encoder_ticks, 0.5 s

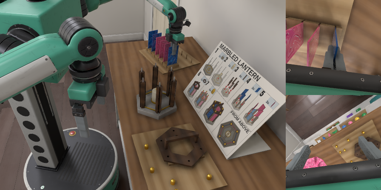R joints 152 80 -128 123 -69 104 -138, 400 -417 323, 0 0 -100, 0 100 0, 110. L joints 99 61 -109 106 -89 78 82, 555 356 104, 0 0 -100, 62 -79 0, 2. Torso joints 604. Base. Camera 599 -825 740, -14 77 -63, 98 18 1
3783,2960,587,3447,1260,3237,478,110,3178,2746,802,3255,1035,2935,2982,2,604,0,0,2048

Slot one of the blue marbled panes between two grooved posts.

3783,2961,587,3448,1260,3237,478,110,3204,2752,821,3261,1055,2971,2979,0,604,0,0,2048
